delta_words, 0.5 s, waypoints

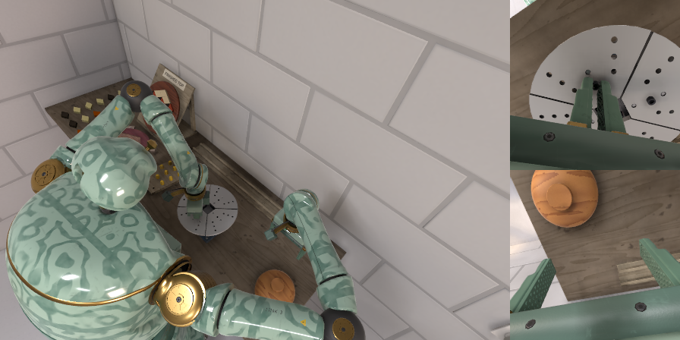R 180 800 411, 0 100 0, -72 0 69, 99. L -113 865 540, 0 100 0, -9 0 100, 8. Base. Camera 992, 8 75 66, 99 -10 0

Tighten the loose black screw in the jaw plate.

R right 0 L right 1 cw 63 close 7 B500500500
